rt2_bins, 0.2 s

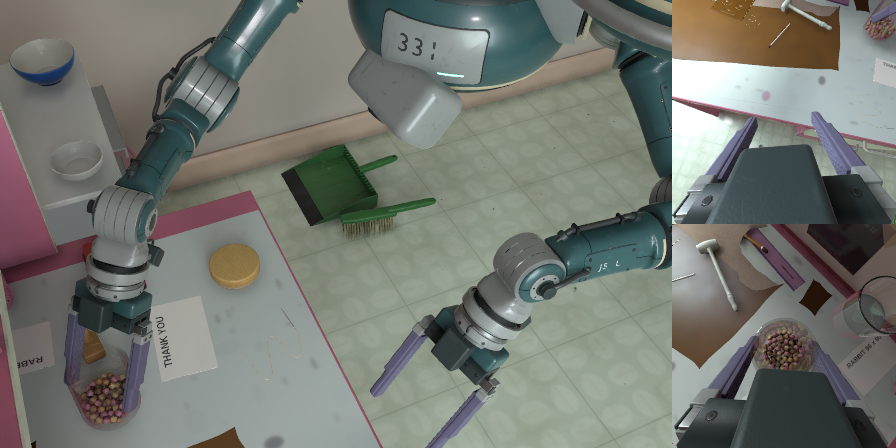R 523 -269 66, 49 -4 -87, -7 -100 0, 74. L 436 92 92, 47 -36 -81, -48 -87 11, 80. Camera 863 155 869, -64 -23 -73, -36 93 2

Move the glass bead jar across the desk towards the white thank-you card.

0 110 155 132 128 128 128 49 126 101 126 120 108 113 0
